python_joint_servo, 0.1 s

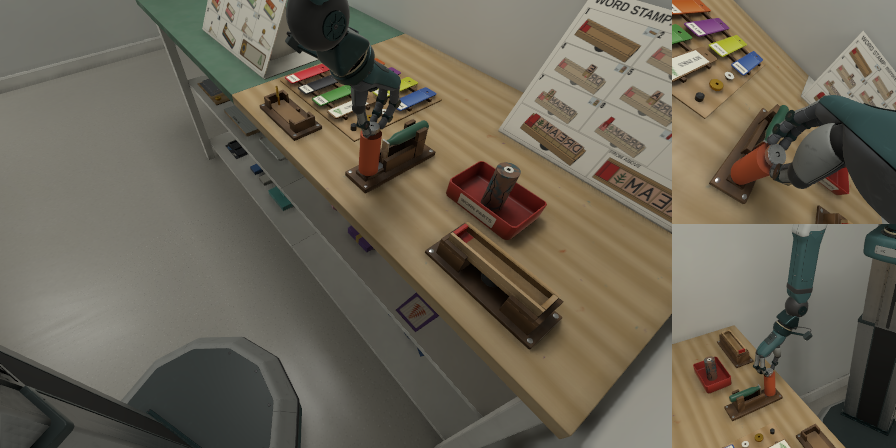R joints 28 72 101 -29 0, 539 -233 130, 0 1 -100, 88 -47 0, 18, tips 8 31 124, 30 61 125, 12 67 125. Torso joints 980. Base. Camera 44 -433 502, 55 31 -78, 48 -88 -1
arm.servo_j([0.481, 1.250, 1.755, -0.505, 0.007])
arm.gripper.move(0.018)
arm.move_thumb(0.008, 0.031, 0.124)
arm.move_index(0.030, 0.061, 0.125)
arm.move_middle(0.012, 0.067, 0.125)
torso.move(0.980)
base.move(0.000, 0.000, 0.000)

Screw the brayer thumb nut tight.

arm.gripper.move(0.002)
arm.move_thumb(0.018, 0.046, 0.120)
arm.move_index(0.025, 0.054, 0.123)
arm.move_middle(0.010, 0.057, 0.122)
